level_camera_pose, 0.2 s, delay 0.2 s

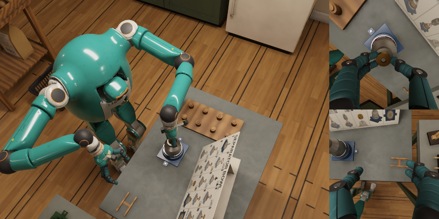R -276 1198 476, 44 87 -21, -43 0 -90, 97, tips 0 -57 146, 12 57 146, -12 57 146. L -58 1264 642, 0 100 1, 29 1 -96, 25, tips 0 21 145, 12 -21 146, -12 -20 146. Base. Camera 1397, -6 84 54, 100 7 0
R431799369544587479457500410097t500500500i500500500m500500500 L485816411500600501529501404025t500500500i500500500m500500500 B500500500

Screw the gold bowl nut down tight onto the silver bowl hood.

Ri500501501m500500501 L485816411500600500445500416010t500489497i500510498m500508498
